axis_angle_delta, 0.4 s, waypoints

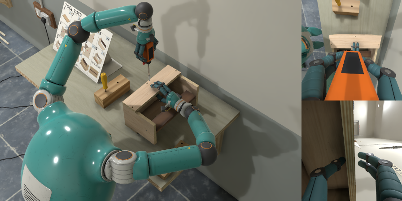R 525 35 174, -2 100 1, 0 -1 100, 29, tips 0 -24 146, 12 23 146, -12 23 146. L 497 48 404, 1 -2 -100, 100 -2 1, 35, tips 0 26 144, 12 -26 146, -12 -26 146. Base. Camera -410 -891 1605, 46 47 -76, 69 -72 -3

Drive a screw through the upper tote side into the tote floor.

right position: 0.0 0.0 0.0; gripper: 3.0; thumb: 0.0 -0.1 0.0; index: 0.0 0.0 0.0; middle: 0.0 0.0 0.0
left position: 2.1 3.8 -3.0; rotation: -0.01 0.02 1.00 10.0; gripper: 2.0; thumb: 0.0 -3.6 -1.7; index: 0.0 2.8 -1.0; middle: 0.0 3.0 -1.2
